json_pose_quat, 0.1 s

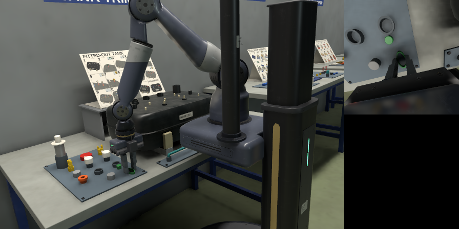R 257 331 15, 0 0 -100, 0 -100 0, 23. Base. Camera -521 791 447, 73 -64 -26, -67 -74 -7
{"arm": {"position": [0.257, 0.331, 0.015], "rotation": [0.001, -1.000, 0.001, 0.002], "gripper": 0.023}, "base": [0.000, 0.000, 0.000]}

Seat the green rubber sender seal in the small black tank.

{"arm": {"position": [0.258, 0.332, 0.029], "gripper": 0.000}}
